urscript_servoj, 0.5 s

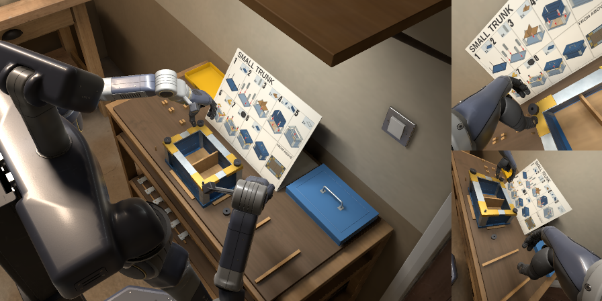R joints 52 38 -56 123 49 -98 -4, 411 -148 218, 0 0 -100, 77 63 0, 34, tips 15 22 124, 23 71 126, 7 72 125, -10 40 66, -21 39 59. L joints 63 63 -88 100 41 -66 40, 532 264 141, -1 0 -100, -100 -3 1, 53, tips 15 -13 125, 24 -80 126, 6 -80 125, -10 -40 66, -21 -39 60. Torso joints 655. Base. Camera -33 -646 1222, 38 53 -76, 81 -59 0
servoj([0.9056, 0.6550, -0.9765, 2.1416, 0.8595, -1.7191, -0.0612]) # right
rq_move(165) # right
set_thumb([0.015, 0.022, 0.124]) # right
set_index([0.023, 0.071, 0.126]) # right
set_middle([0.007, 0.072, 0.125]) # right
set_ring([-0.010, 0.040, 0.066]) # right
set_little([-0.021, 0.039, 0.059]) # right
servoj([1.1054, 1.1078, -1.5429, 1.7376, 0.7184, -1.1592, 0.6985]) # left
rq_move(115) # left
set_thumb([0.015, -0.013, 0.125]) # left
set_index([0.024, -0.080, 0.126]) # left
set_middle([0.006, -0.080, 0.125]) # left
set_ring([-0.010, -0.040, 0.066]) # left
set_little([-0.021, -0.039, 0.060]) # left
set_torso([0.655])
set_base([0.000, 0.000, 0.0000])

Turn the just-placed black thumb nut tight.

servoj([0.9062, 0.6550, -0.9760, 2.1392, 0.8603, -1.7180, -0.0632]) # right
rq_move(164) # right
set_thumb([0.015, 0.022, 0.125]) # right
set_ring([-0.010, 0.040, 0.065]) # right
set_little([-0.022, 0.039, 0.059]) # right
servoj([1.0146, 1.1194, -1.4935, 1.6164, 0.7159, -1.1465, 0.7064]) # left
rq_move(121) # left
set_thumb([0.016, -0.015, 0.125]) # left
set_index([0.024, -0.081, 0.126]) # left
set_base([0.000, 0.000, 0.0001])
